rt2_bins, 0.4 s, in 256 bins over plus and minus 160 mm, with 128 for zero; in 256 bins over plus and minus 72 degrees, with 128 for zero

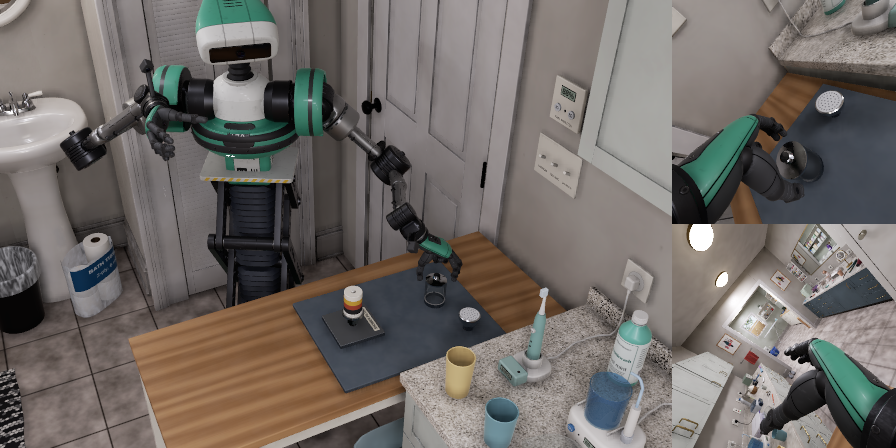R 526 -22 625, 43 90 0, 90 -43 -3, 96, tips 15 -12 123, 21 106 124, 4 106 125, -13 107 122, -28 104 102. L 353 574 104, -1 0 -100, 11 -99 -1, 78, tips 15 -1 124, 24 -93 125, 6 -94 125, -10 -40 66, -22 -39 60. Base. Camera 1957 417 1390, -82 -6 -57, -7 100 -1

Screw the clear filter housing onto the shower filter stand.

0 128 128 128 128 128 128 0 128 128 128 128 128 128 128 128 128 128 128 128 128 128 128 128 128 117 128 128 128 61 128 129 128 128 129 128 128 129 128 128 128 128 128 128 128 128 128 128
